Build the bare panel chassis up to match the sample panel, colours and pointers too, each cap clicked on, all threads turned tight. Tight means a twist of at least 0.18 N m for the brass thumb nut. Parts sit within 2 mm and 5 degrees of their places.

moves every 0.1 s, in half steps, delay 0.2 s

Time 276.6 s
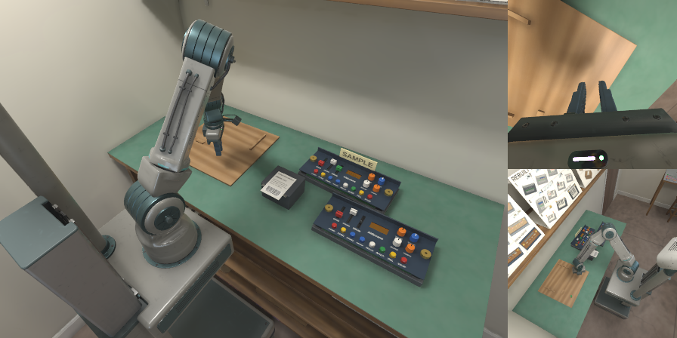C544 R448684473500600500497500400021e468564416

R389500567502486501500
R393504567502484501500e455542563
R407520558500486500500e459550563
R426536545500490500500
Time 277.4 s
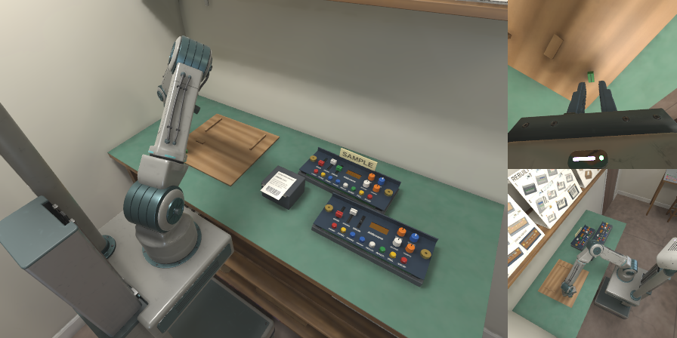C544 R411691496500600500514500401021e452580439

hold
hold
hold
R502520501
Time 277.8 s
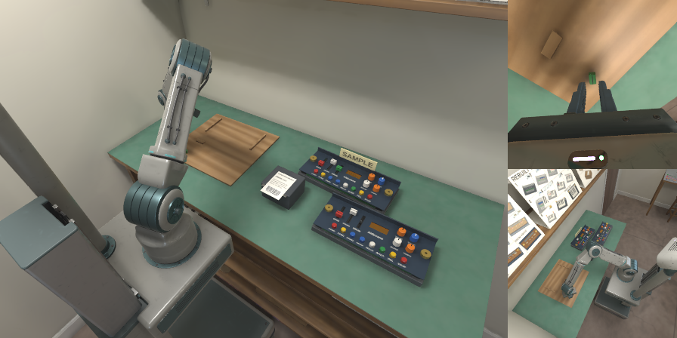C544 R411693496500600500514500401021e452580440

R500540500
R498548499
R500540500
R501524498
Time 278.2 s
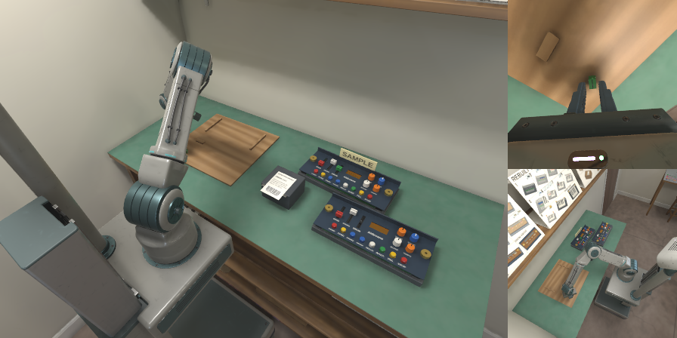C544 R411700496500600500514500401021e451584442

hold
hold
R501500498500500500480
hold
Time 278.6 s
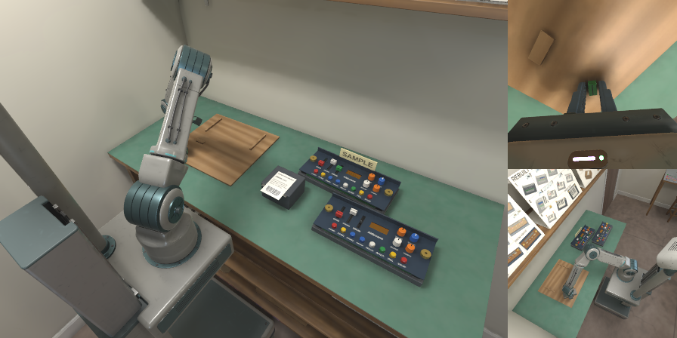C544 R411703496500600500514500401021e451586444

hold
hold
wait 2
R500480500
R502456501
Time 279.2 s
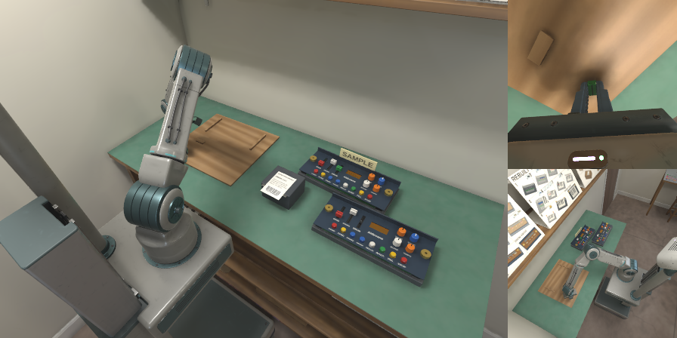C544 R411703495500600500514500401013e451586444

R506424496
R517410488500502500500
R550424468500508500500
R585454447498512499500
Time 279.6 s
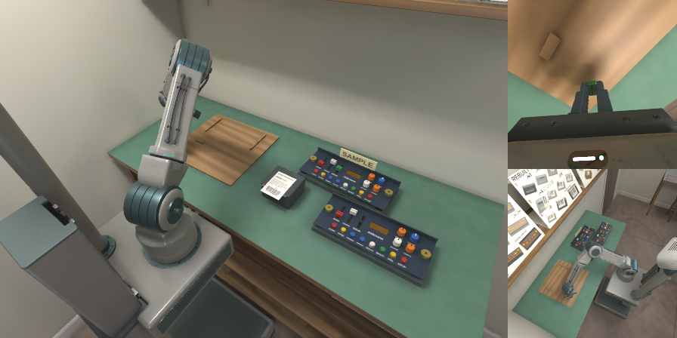C544 R412689494500600501514501401013e453577437

R604480434498514499500
R608494429500514500500
R607500429500514500500e551468433
R608500429500516500500
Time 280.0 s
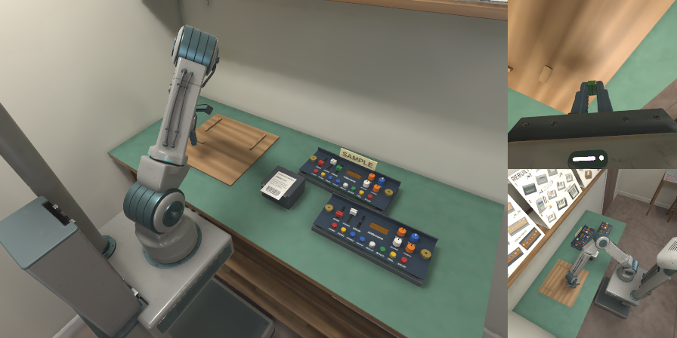C544 R432683482500600501504501400013e462566423

R610500430498516499500
R608500429498514499500
R608500429500514500500
R608500429500516500500
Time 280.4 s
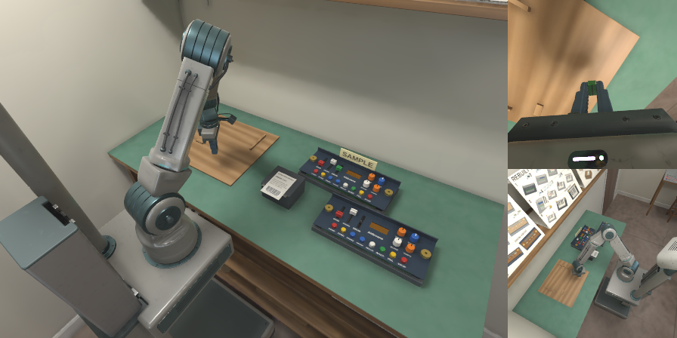C544 R455683466500600500493500400013e471560408

R608500429500516500500
R608500429500514500500
R608500429500514500500
R608500429498514499500
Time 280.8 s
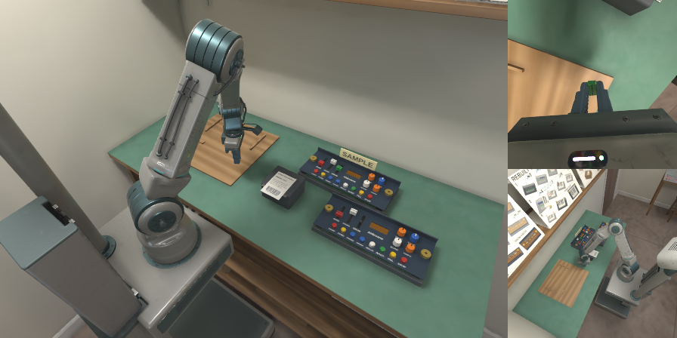C544 R478683451500600501482501402013e478557394

R608500429498514499500
R608500429500516500500
R608500429500516500500
R610500430500514500500
